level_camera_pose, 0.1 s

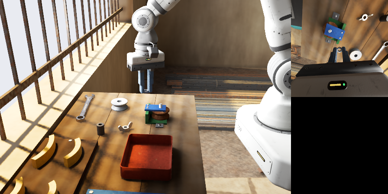R -2 368 893, 0 100 0, -94 0 -35, 16. Camera 456, 0 41 91, 100 1 0
R499592473500600500406500465016

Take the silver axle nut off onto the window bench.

R495593478499600500400499500010
